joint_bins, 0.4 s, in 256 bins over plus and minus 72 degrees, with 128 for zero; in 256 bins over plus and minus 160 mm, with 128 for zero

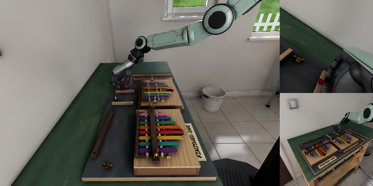R joints 12 35 41 28 -48 -41, 762 -43 37, -3 9 -100, 96 29 0, 8, tips 22 37 129, 24 75 131, 8 52 90, -13 48 79. Torso joints 797. Camera 431 629 434, 28 -82 -50, -95 -30 -3

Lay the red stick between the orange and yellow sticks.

128 130 120 130 133 125 15 128 129 127 128 128 128 128 128 128 128 128 128 128
